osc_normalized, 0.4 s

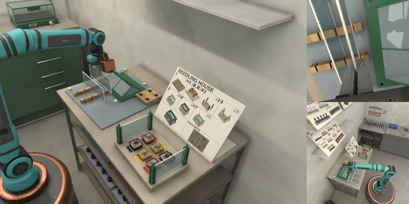R 640 9 141, 0 0 -100, 99 -11 0, 2. Base. Camera -60 -1062 865, 60 54 -60, 69 -72 4

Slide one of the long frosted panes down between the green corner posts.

[-0.055, -0.464, 0.308, -0.001, -0.002, -0.012, 0.99, 0.000, 0.000, 0.000]
